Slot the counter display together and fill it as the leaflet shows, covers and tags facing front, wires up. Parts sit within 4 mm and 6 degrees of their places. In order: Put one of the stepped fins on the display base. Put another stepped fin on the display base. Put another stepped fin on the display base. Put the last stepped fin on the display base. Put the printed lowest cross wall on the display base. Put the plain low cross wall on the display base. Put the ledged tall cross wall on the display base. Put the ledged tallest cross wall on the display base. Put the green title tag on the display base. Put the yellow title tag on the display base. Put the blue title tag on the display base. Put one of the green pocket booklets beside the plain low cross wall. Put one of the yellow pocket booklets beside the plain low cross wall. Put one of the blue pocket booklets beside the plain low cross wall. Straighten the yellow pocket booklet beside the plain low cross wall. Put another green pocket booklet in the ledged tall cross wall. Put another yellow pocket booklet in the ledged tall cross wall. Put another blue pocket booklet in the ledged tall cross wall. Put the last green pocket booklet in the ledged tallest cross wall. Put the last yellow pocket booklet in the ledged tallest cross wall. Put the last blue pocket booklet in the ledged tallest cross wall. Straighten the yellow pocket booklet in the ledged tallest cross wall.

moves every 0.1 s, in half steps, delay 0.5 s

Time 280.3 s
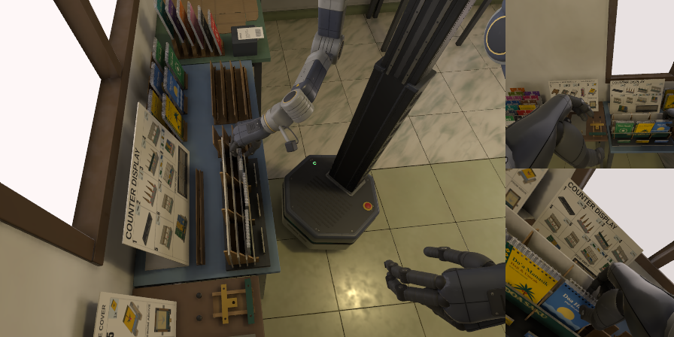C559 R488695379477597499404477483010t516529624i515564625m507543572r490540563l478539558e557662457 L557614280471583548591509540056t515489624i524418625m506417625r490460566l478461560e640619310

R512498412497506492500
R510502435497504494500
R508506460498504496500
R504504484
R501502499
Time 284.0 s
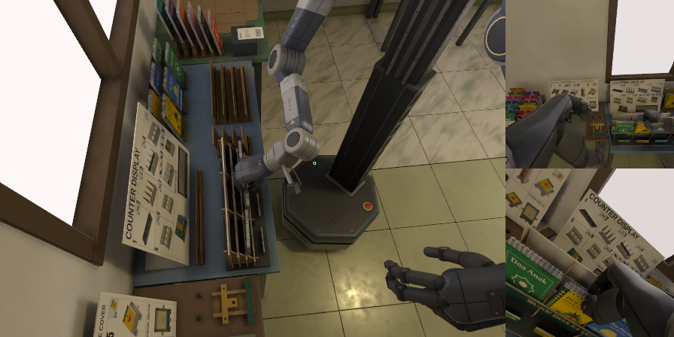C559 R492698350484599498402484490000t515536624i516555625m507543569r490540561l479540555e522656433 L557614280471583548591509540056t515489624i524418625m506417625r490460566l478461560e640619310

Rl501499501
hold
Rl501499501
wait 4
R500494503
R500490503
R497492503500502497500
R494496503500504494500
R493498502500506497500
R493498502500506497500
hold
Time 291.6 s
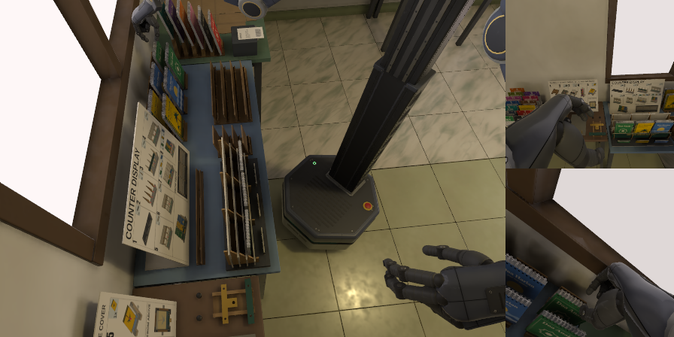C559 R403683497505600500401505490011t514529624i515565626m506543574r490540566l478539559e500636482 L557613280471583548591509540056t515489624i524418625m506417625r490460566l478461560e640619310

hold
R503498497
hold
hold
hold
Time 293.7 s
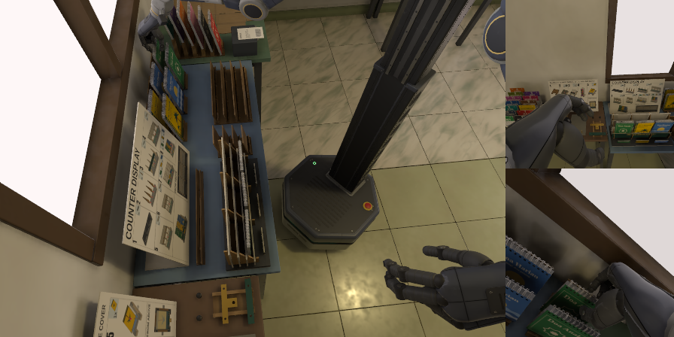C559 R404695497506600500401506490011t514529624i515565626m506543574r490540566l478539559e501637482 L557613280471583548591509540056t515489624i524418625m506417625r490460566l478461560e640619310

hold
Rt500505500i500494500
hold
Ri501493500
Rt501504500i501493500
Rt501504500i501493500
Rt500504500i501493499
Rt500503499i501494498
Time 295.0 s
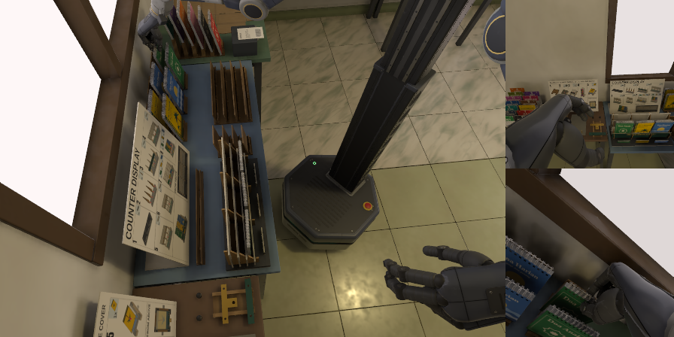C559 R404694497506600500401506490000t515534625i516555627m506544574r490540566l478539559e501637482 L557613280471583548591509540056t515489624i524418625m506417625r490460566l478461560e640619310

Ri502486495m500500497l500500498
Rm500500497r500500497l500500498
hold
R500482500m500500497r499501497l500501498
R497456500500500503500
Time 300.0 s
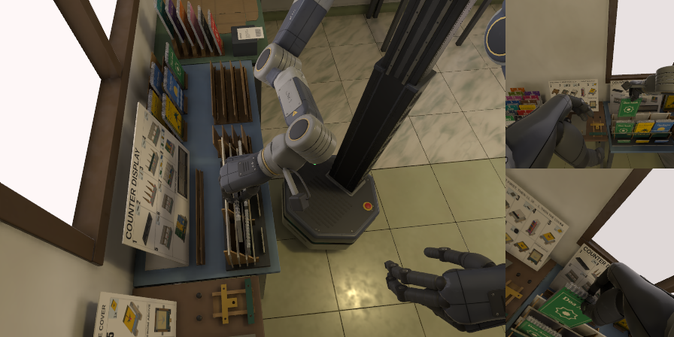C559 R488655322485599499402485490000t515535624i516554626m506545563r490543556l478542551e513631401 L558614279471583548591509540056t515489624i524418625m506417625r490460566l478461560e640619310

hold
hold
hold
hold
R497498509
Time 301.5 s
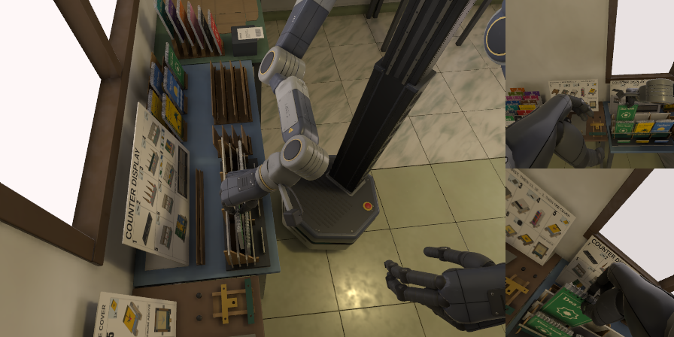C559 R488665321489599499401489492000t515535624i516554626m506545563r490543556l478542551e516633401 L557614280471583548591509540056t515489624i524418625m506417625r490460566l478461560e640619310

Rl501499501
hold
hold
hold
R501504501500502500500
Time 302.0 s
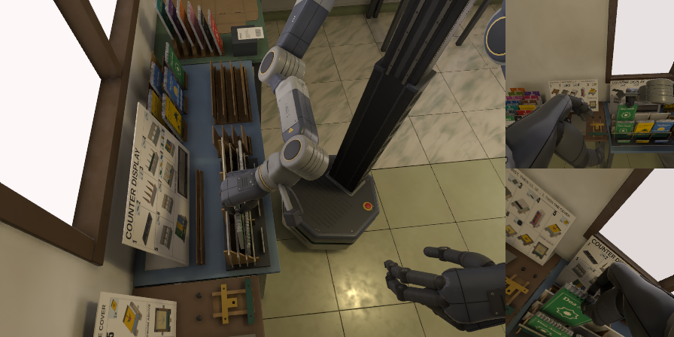C559 R488665321489599499401489492000t515535624i516554626m506545563r490543556l479540554e516633401 L557614280471583548591509540056t515489624i524418625m506417625r490460566l478461560e640619310

R503512500
R503516500500502500500
R500520503
R494526503
R492536503
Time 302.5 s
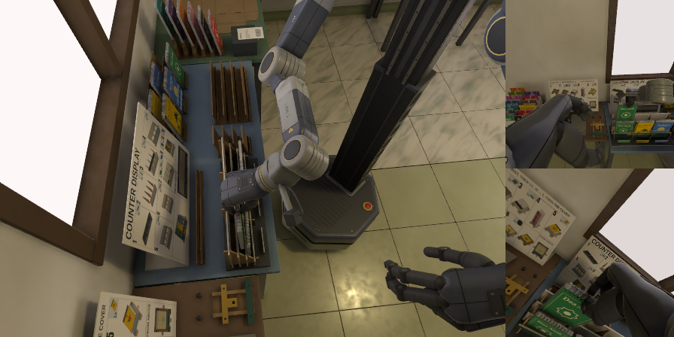C559 R488665321489599499401489492000t515535624i516554626m506545563r490543556l479539554e516633401 L557614280471583548591509540056t515489624i524418625m506417625r490460566l478461560e640619310

R493548504
R499558504
R502562504
R503558503
R502538504
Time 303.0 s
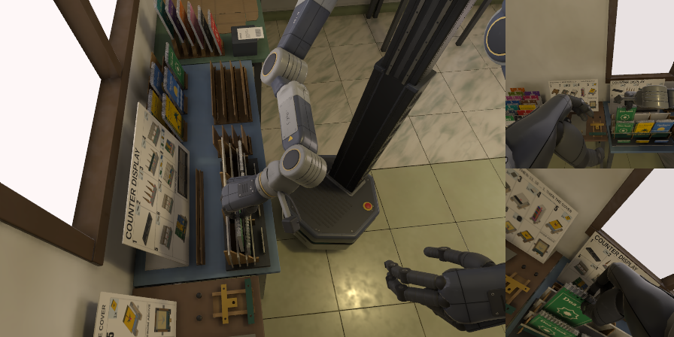C559 R488672320489599500401489493000t515535624i516554626m506545563r490543556l479539554e517633401 L557614280471583548591509540056t515489624i524418625m506417625r490460566l478461560e640619310

R502520504
R502508504
hold
hold
hold
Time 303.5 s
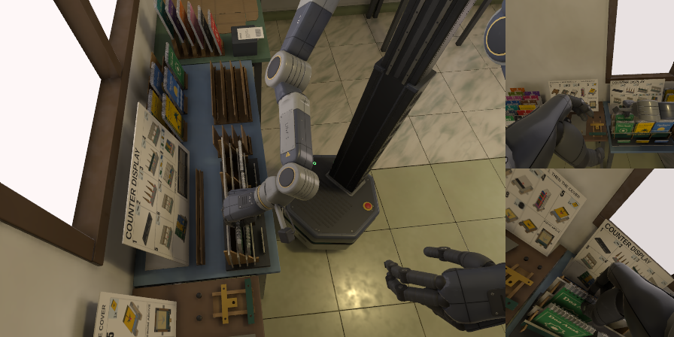C559 R487686320489599500401489493000t515535624i516554626m506545563r490543556l479539554e520636402 L557614280471583548591509540056t515489624i524418625m506417625r490460566l478461560e640619310

hold
R500500503
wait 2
Rt502510497i502490496l500499501
Rt501503499i501497499l500500501
Rt500499500i500501500l500501500
Rt500498500i500502500l500501499
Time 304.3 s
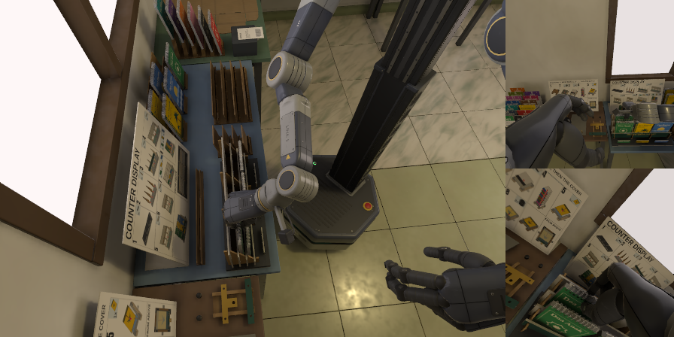C559 R487689320489599500401489493000t515535624i516554626m506545563r490543556l479539554e521637402 L557613280471583548591509540056t515489624i524418625m506417625r490460566l478461560e640619310

Rt500497500i499503500
Rt500496500i499504500
Rt500493500i499509500m500499505r500498504l500500502
Rt500497500m500499504l501500504
Ri499505499m500499507r500498507
Rm500500504r500500504l501499502
R500494503m500501504r500500504l500500502
R500470503m500500502
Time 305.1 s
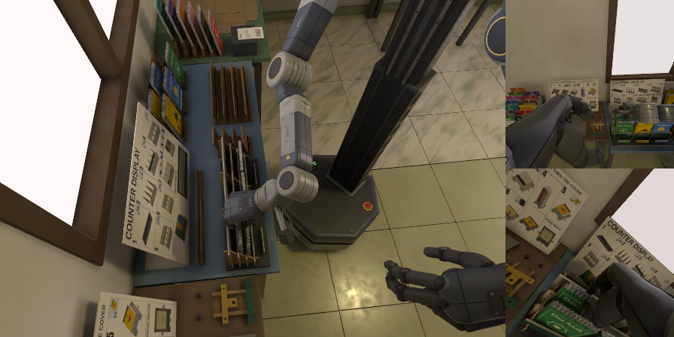C559 R487690320489599500401489493005t515531624i516558626m506545563r490543556l478539554e521637402 L557614280471583548591509540056t515489624i524418625m506417625r490460566l478461560e640619310

R500442506m500500502r500500502e483488498
R493422516m500500502
R482416533m500500502r500499501
R467442563500500497500m500500502r500499501
R452476590501500496500
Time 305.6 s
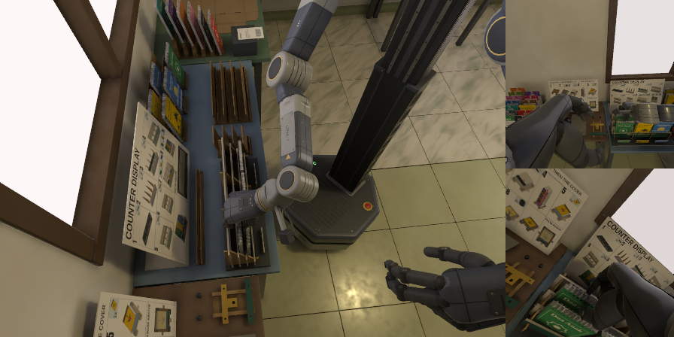C559 R487689320489599500401489493011t515528624i515565625m506544571r490541564l479539559e521637402 L557614280471583548591509540056t515489624i524418625m506417625r490460566l478461560e640619310

R446496603501500496500
R446502603
R447504602500500497500e488534579
R448504600501500496500
R447504599501500496500
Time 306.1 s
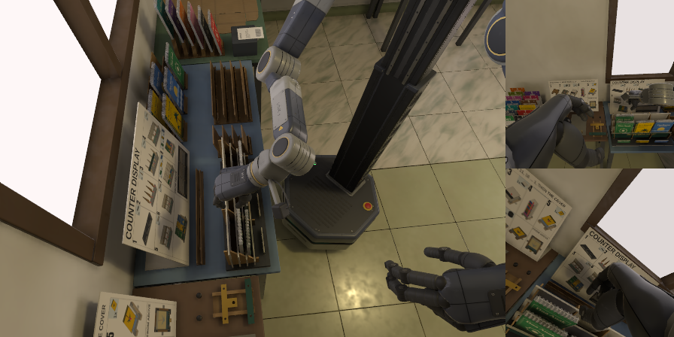C559 R482671329490599499401490493011t515528624i515565625m507544574r490540566l479539559e514638408 L558614280471583548591509540056t515489624i524418625m506417625r490460566l478461560e640619310

R447504599501498496500
R447502602
R447502602500500497500
R447504602501500496500
R446504600501500496500e514510546
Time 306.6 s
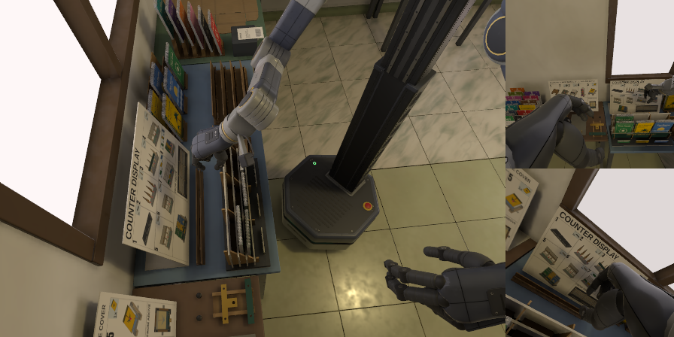C559 R468672357493600500400493493011t515528624i515565625m507544574r490540566l479539559e511649430 L557613280471583548591509540056t515489624i524418625m506417625r490460566l478461560e640619310

R447502599500500497500e512506542
R448502600500500497500e513504535
R448502600500500497500e509502531
R446504600500500497500
R438504596501500496500
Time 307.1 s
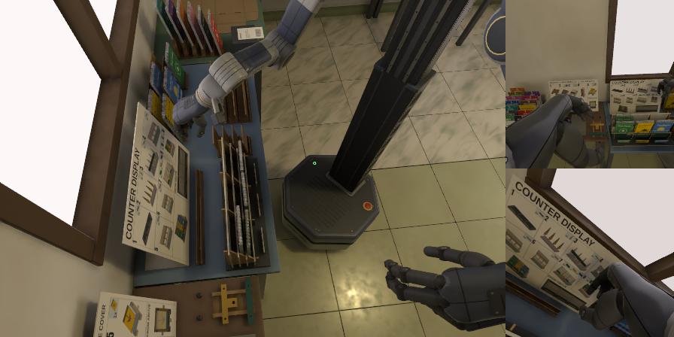C559 R453673384497600500400497492011t515528624i515565625m507544574r490540566l479539559e517655447 L557613280471583548591509540056t515489624i524418625m506417625r490460566l478461560e640619310

R431506589501500496500
R422510578500498497500
R415512568500498497500
R413520553500500497500
R420530534500500497500
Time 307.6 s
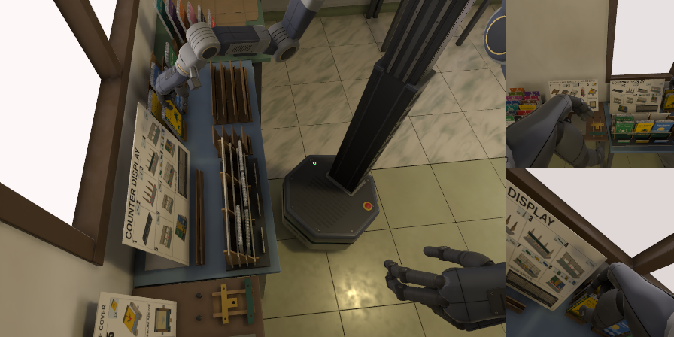C559 R438674411501600500400501491011t515528624i515565625m507544574r490540566l479539559e520657457 L557613280471583548591509540056t515489624i524418625m506417625r490460566l478461560e640619310

R444540518
R466540506
R487524502
R499506499
R503500500
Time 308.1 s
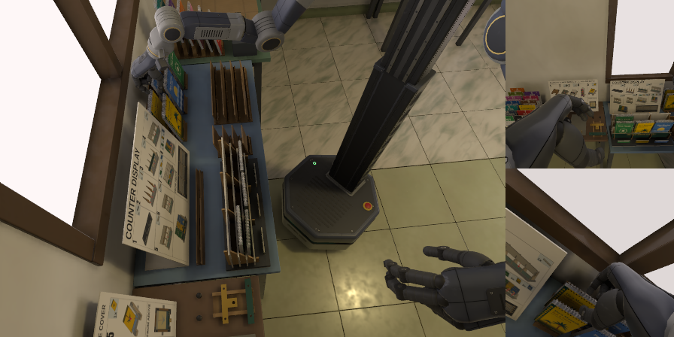C559 R416679429505600500401505490011t515528624i515565625m507544574r490540566l479539559e509651461 L557613280471583548591509540056t515489624i524418625m506417625r490460566l478461560e640619310

hold
hold
hold
R501500499
hold
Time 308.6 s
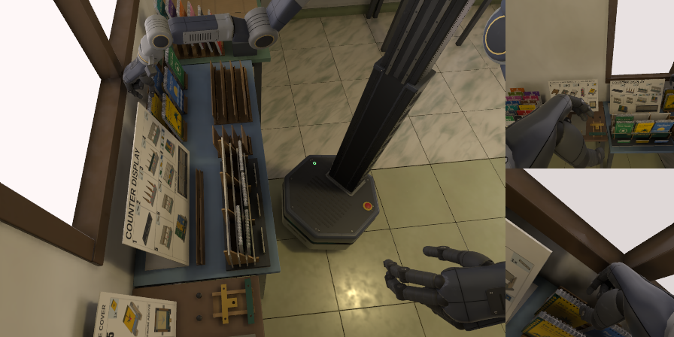C559 R409685430505600500401505490011t515528624i515565625m507544574r490540566l479539559e504647461 L557613280471583548591509540056t515489624i524418625m506417625r490460566l478461560e640619310

R503498500
hold
hold
hold
R504510501e499498504
R507524501e503502506
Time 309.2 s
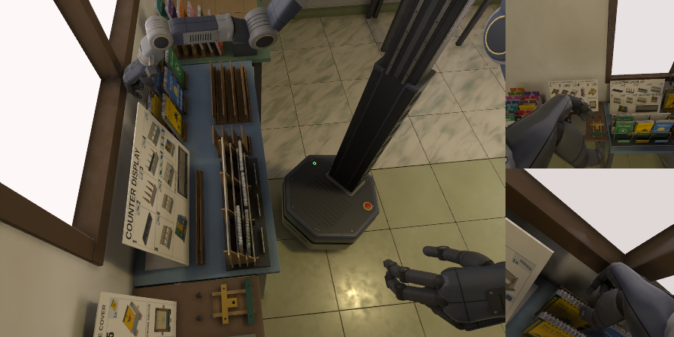C559 R409685430505600501401505490011t515528624i515565625m507544574r490540566l479539559e504647461 L557613280471583548591509540056t515489624i524418625m506417625r490460566l478461560e640619310

R509530503
R507528504
R507526504
R507522501
R504512501
hold
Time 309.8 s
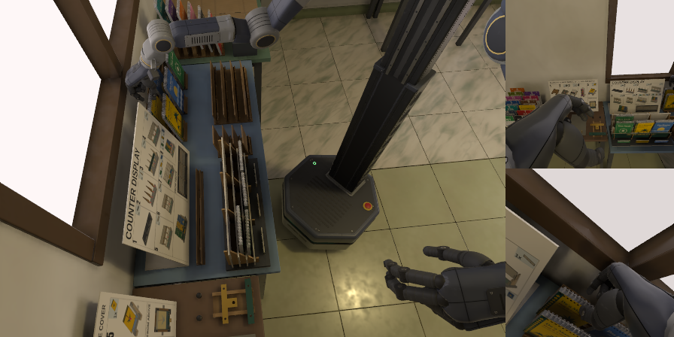C559 R410689430505600501401505490011t515528624i515565625m507544574r490540566l479539559e505648461 L557613280471583548591509540056t515489624i524418625m506417625r490460566l478461560e640619310

R503500503
hold
Rt500504500i500497500
hold
Rt500504500i500496500
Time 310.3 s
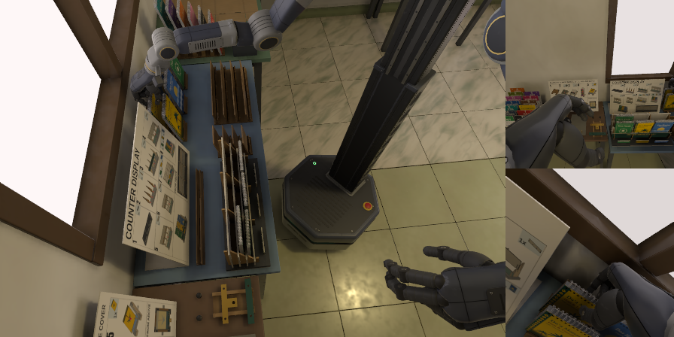C559 R411694430505600501401505490011t515528624i515565625m507544574r490540566l479539559e507649461 L557613280471583548591509540056t515489624i524418625m506417625r490460566l478461560e640619310

Rt500504500i500496500
hold
Rt500504500i500496500
Rt500504500i500496500
Rt500504500i500496500
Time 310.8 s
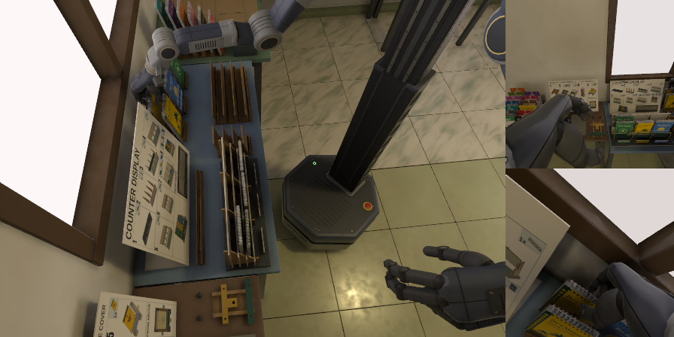C559 R411695430505600501401505490007t515532624i515563625m507544574r490540566l479539559e507649461 L557613280471583548591509540056t515489624i524418625m506417625r490460566l478461560e640619310

Rt500501500i500498500
Rt501505498i501494498m500500499r500500499l500500499
Rt501510496i502489496m500500497r500500497l501500497
Rt501512495i502488495
Rt501513496i502488496m500500497r500500497l501501497
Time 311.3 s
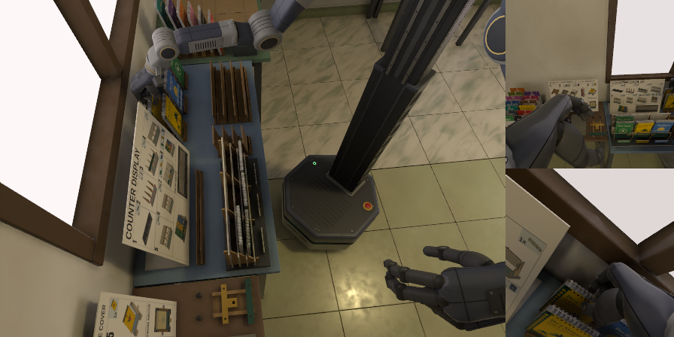C559 R411694430505600501401505490000t515536624i516559626m507544574r490540566l479539559e507649461 L557613280471583548591509540056t515489624i524418625m506417625r490460566l478461560e640619310

Rm500500497r500500497l500500498
Rm500500497l500500498
Rm500500497r500500497l500500498
hold
R500494500m500500497r500501497l500501498
R497470500
R496440502500500503500m500500497l500501498
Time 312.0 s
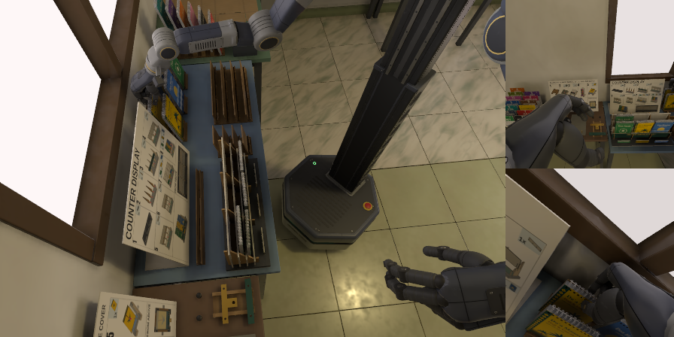C559 R411695430505600501401505490000t515538624i516557625m507544570r490540561l479540556e507649461 L557613280471583548591509540056t515489624i524418625m506417625r490460566l478461560e640619310

R503412503499500510500m500500497r499501499
R509396503497500514500
R511390503499500516500
R514388503499500516500m500501499r500501499l500501499
R520390502499500516500e490492510
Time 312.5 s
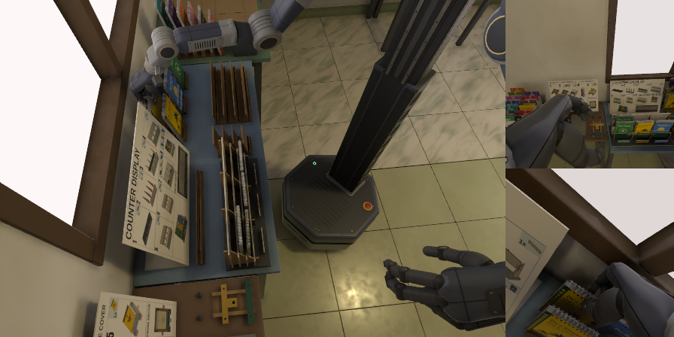C559 R411692430505600501401505490000t515537624i516557625m507544566r491541558l479540553e507649461 L557613280471583548591509540056t515489624i524418625m506417625r490460566l478461560e640619310

R531400499497500514500e495494511
R561436492499500510500
R590474484
R600494465
R595500444
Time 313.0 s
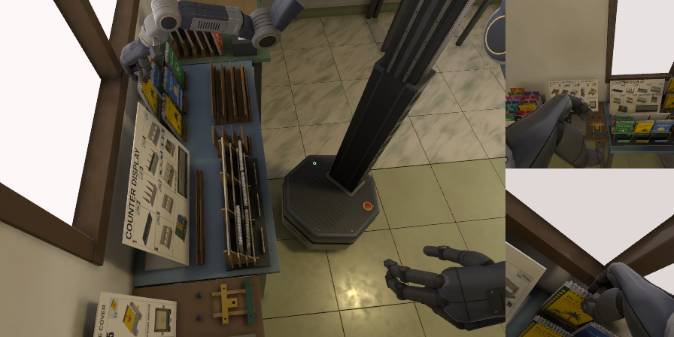C559 R412665430492600499401492490000t515537624i516557625m507544563r490542556l478541551e507649463 L557613280471583548591509540056t515489624i524418625m506417625r490460566l478461560e640619310

R583504425
R570504415e508506477
R566502411e495500476
R563502411e489498471
R563500411e484496465
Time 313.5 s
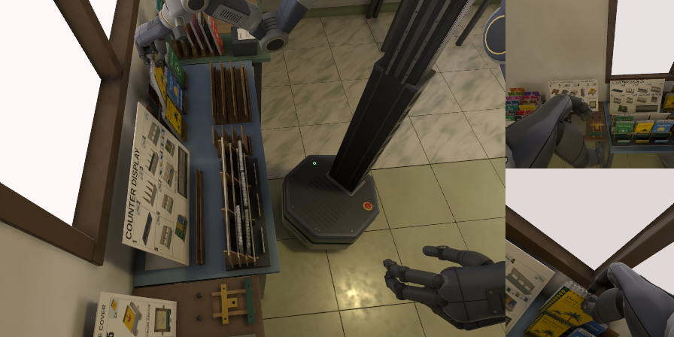C559 R426650427484599499402484491000t515537624i516557625m507545562r490542556l478542551e514653462 L557613280471583548591509540056t515489624i524418625m506417625r490460566l478461560e640619310

R563498411e479492461
R563500411e478488457
R563500411e476484452
R562500412e476482447
R562500412e479480438
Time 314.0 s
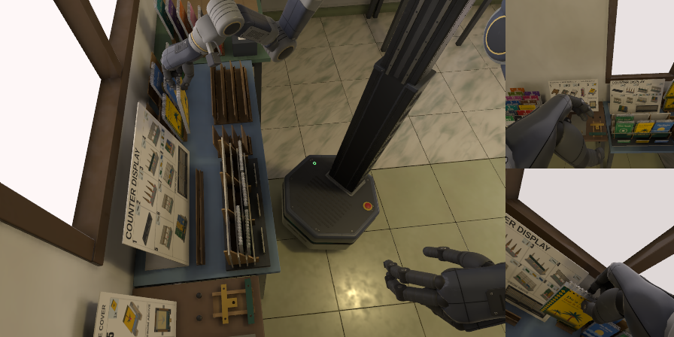C559 R449651403484599499402484490000t515537624i516557625m507545562r490542556l478542551e517656455 L557614280471583548591509540056t515489624i524418625m506417625r490460566l478461560e640619310

R562498412e483478434
R563498411e489474428
R563502414e496474429
R556510421
R536530445498500496500
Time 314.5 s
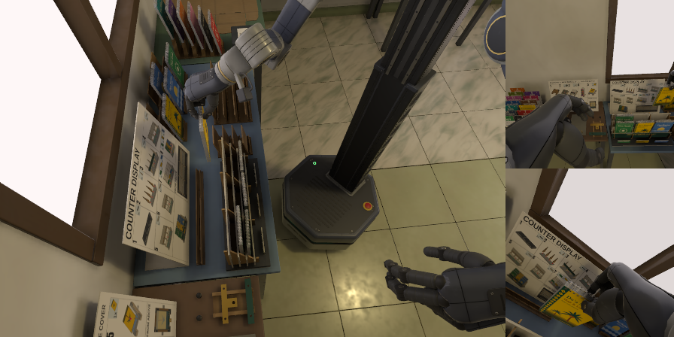C559 R466651378484599499402484490000t515537624i516557625m507545562r490542556l478542551e512652443 L557613280471583548591509540056t515489624i524418625m506417625r490460566l478461560e640619310

R516550471500502494500
R504556493500502494500
R500548500498502496500
R497526503
R500508503
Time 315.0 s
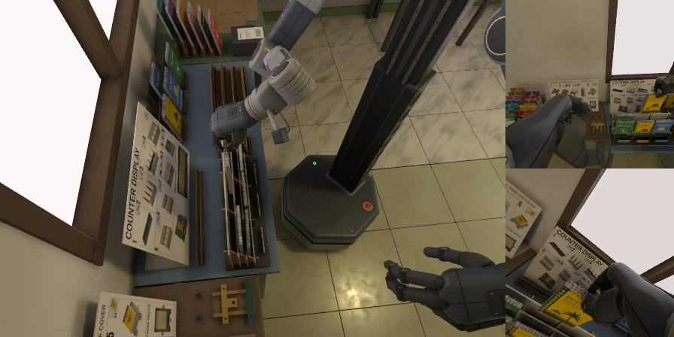C559 R483652354484599499402484491000t515537624i516557625m507545562r490542556l478542551e510646424 L557614280471583548591509540056t515489624i524418625m506417625r490460566l478461560e640619310

hold
hold
hold
hold
R497498506t503512496r500501500
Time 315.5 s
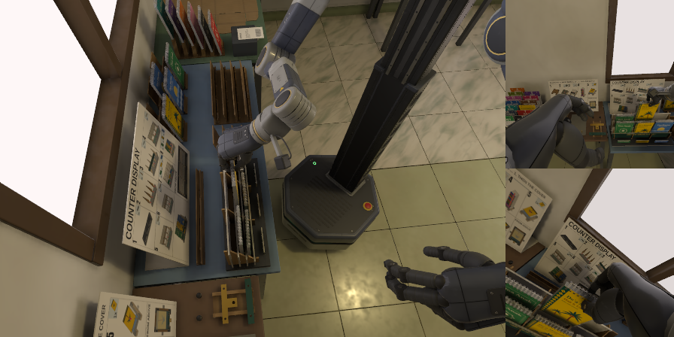C559 R485665349488599500401488492000t515537624i516557625m507545562r490542556l478542551e514648424 L557613280471583548591509540056t515489624i524418625m506417625r490460566l478461560e640619310

R499496507
hold
hold
hold
Rt501512496l501499502
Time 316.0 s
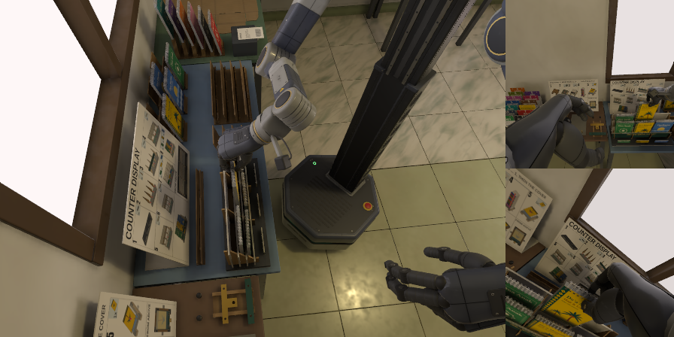C559 R485665349488599499401488492000t515537624i516557625m507545562r490542556l478542551e514648424 L557614280471583548591509540056t515489624i524418625m506417625r490460566l478461560e640619310

hold
hold
Rt502512496l501499502
hold
hold
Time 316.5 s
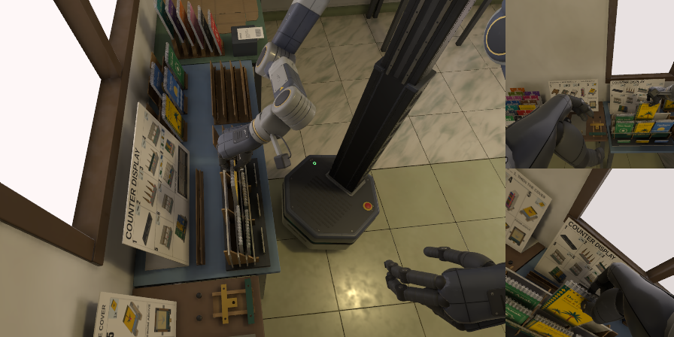C559 R485665349488599499401488492000t516537624i516557625m507545562r490543556l478542551e514648424 L557614280471583548591509540056t515489624i524418625m506417625r490460566l478461560e640619310

hold
hold
hold
R504506504500498500500
R507512504
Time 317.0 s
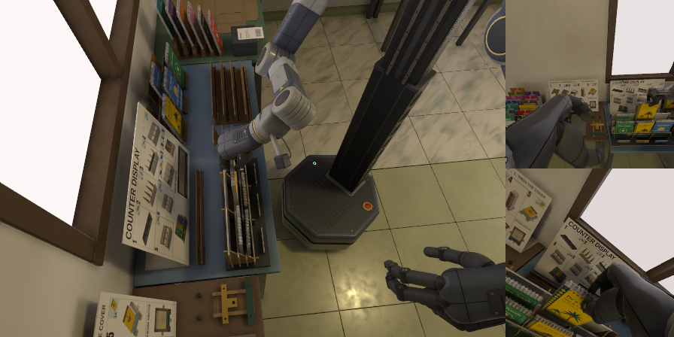C559 R485665349488599499401488492000t516537624i516557625m507545562r490543556l479540553e514648424 L557614280471583548591509540056t515489624i524418625m506417625r490460566l478461560e640619310

R506516506500498500500
R504520504
R497526503
R492532503
R494546503
R499560504e507510515
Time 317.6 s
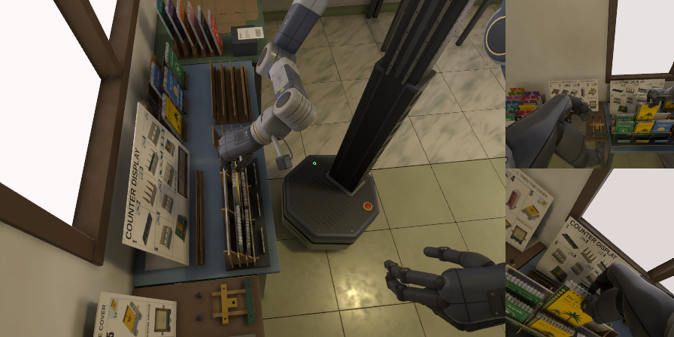C559 R485666350488599499401488491000t516537624i516557625m507545562r490543556l479540553e514649425 L557614280471583548591509540056t515489624i524418625m506417625r490460566l478461560e640619310

R502564504
R502562504
R503546503
R503526503
R500508503
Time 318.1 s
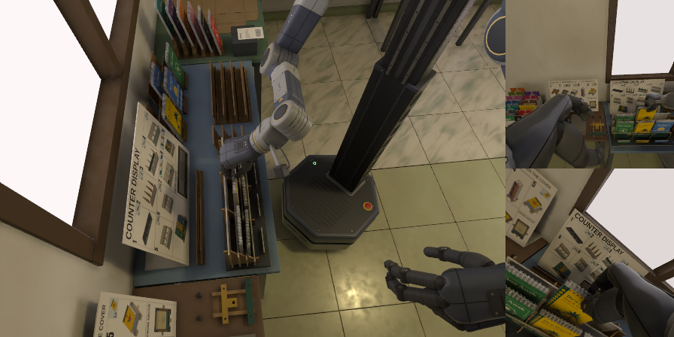C559 R485677349488599500401488491000t516537624i516557625m507545562r490543556l479540553e517651428 L557614280471583548591509540056t515489624i524418625m506417625r490460566l478461560e640619310

hold
hold
hold
R500500503t501506498i501494498l500499501
Rt499500500i500499500l500500501
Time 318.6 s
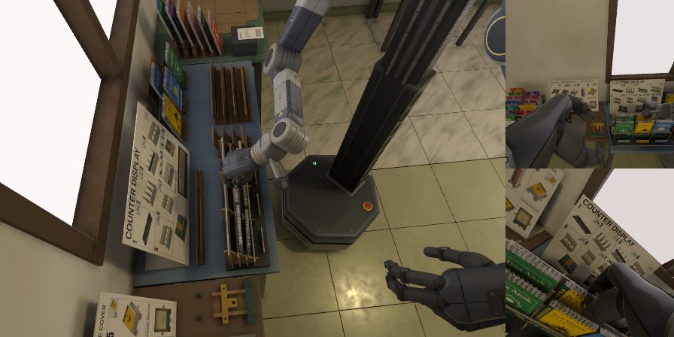C559 R485690350488599500401488491000t516537624i516557625m507545562r490543556l479540553e519654431 L557614280471583548591509540056t515489624i524418625m506417625r490460566l478461560e640619310

Rt500498500i500502500l500501500
Rt500498500i499503500l500501499
Rt501497500i500504500
Rt500494500i499506500m500500502r500499502l500500501
Rm500497504r500500504
Rm500499505r500499505
Rm500498505r500499503l500500502
Rm499500507r500497504l501498504
